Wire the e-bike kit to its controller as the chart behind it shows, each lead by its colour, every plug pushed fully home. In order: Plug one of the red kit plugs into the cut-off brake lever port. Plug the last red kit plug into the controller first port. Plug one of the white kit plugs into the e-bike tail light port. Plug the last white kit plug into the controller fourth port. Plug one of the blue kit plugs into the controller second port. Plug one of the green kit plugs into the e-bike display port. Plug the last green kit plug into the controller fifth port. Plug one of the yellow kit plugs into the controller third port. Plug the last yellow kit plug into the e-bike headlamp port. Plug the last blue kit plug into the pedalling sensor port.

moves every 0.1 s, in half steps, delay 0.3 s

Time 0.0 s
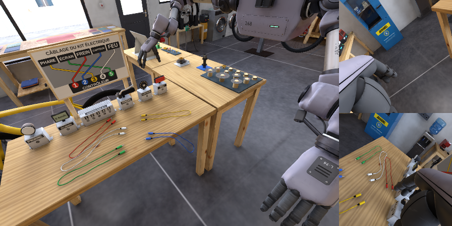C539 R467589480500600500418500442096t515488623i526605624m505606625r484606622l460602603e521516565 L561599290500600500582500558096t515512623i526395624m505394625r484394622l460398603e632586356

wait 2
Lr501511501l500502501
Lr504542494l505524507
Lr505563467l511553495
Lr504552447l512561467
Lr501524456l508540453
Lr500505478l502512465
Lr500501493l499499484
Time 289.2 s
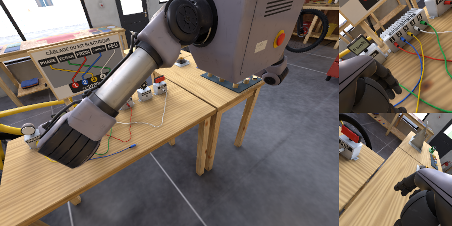C539 R568615511498600498442500582096t515488623i526606624m505606625r484606622l460602603e633598436 L385644375503600500551498414022t515472624i522434625m505435625r489460566l473463559e450560305

B478453500
B481459500
B483464500
B486471500
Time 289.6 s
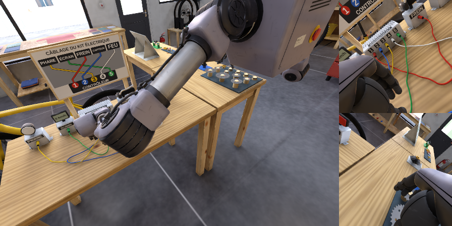C539 R595615516498600498442500582096t515488623i526606624m505606625r484606622l460602603e660598441 L412644380503600500551498414022t515472624i522434625m505435625r489460566l473463559e477560310

B490479500
B494486500
hold
hold
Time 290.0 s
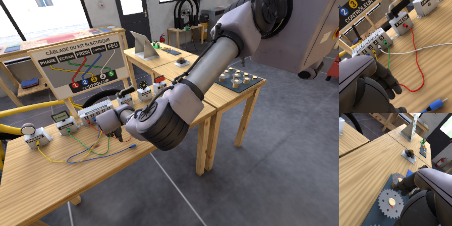C539 R613615519498600498442500582096t515488623i526606624m505606625r484606622l460602603e678598445 L430644383503600500551498414022t515472624i522434625m505435625r489460566l473463559e494560313

hold
hold
hold
hold
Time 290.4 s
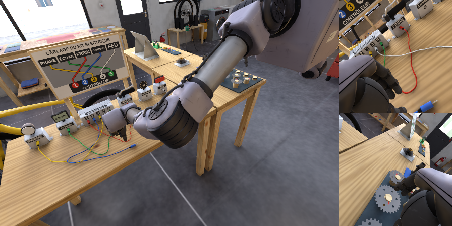C539 R616615520498600498442500582096t515488623i526606624m505606625r484606622l460602603e682598445 L433644384503600500551498414022t515472624i522434625m505435625r489460566l473463559e498560314

hold
L509526504500502500500
L518552509500504500500
L524566511500504500500
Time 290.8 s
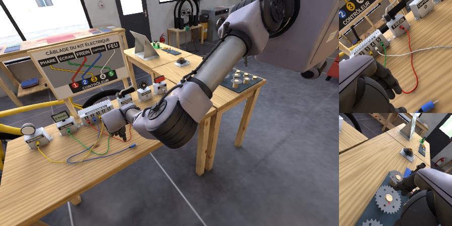C539 R616615520498600498442500582096t515488623i526606624m505606625r484606622l460602603e682598445 L433644384503600500551498414022t515472624i522434625m505435625r489460566l473463559e498560314

L520568510499504502500
L512558507
L505544504500502500500
L500532500
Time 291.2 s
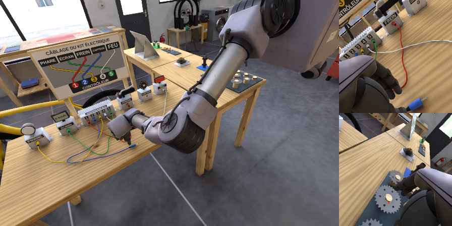C539 R616615520498600498442500582096t515488623i526606624m505606625r484606622l460602603e682598445 L437655385503600500549498413022t515472624i522434625m505435625r489460566l473463559e504571318

L501522498
hold
L501504498498500499500
hold
